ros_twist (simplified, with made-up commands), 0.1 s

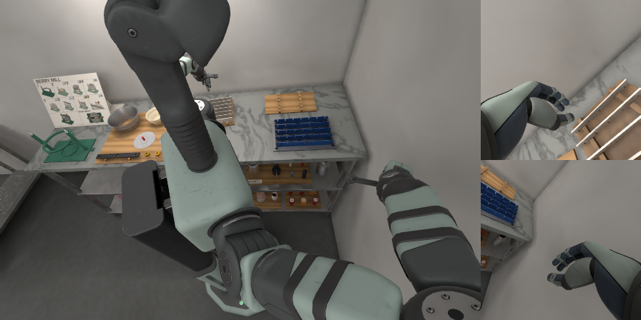R 482 -133 302, 14 9 -99, 85 49 17, 14, tips 13 26 105, 20 53 106, 5 52 106, -9 34 55. L 177 790 127, -1 0 -100, -27 -96 0, 14, tips 13 -26 105, 20 -53 105, 5 -52 105, -8 -34 55. Base. Camera 85 -301 862, 9 58 -81, 93 -34 -13

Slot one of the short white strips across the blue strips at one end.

right_twist: {linear: {x: 0.000, y: 0.000, z: 0.000}, angular: {x: 0.00, y: 0.00, z: 0.00}}
right_gripper: {position: 0.014}
right_thumb: {thumb_x: 0.000, thumb_y: 0.000, thumb_z: 0.000}
right_index: {index_x: 0.000, index_y: 0.000, index_z: 0.000}
right_middle: {middle_x: 0.000, middle_y: 0.000, middle_z: 0.000}
right_ring: {ring_x: 0.000, ring_y: 0.000, ring_z: 0.000}
left_twist: {linear: {x: -0.003, y: 0.005, z: -0.055}, angular: {x: 0.00, y: 0.00, z: 0.00}}
left_gripper: {position: 0.014}
left_thumb: {thumb_x: 0.000, thumb_y: 0.000, thumb_z: 0.000}
left_index: {index_x: 0.000, index_y: 0.000, index_z: 0.000}
left_middle: {middle_x: 0.000, middle_y: 0.000, middle_z: 0.000}
left_ring: {ring_x: 0.000, ring_y: 0.000, ring_z: 0.000}
cmd_vel: {linear: {x: 0.000, y: 0.000}, angular: {z: 0.00}}
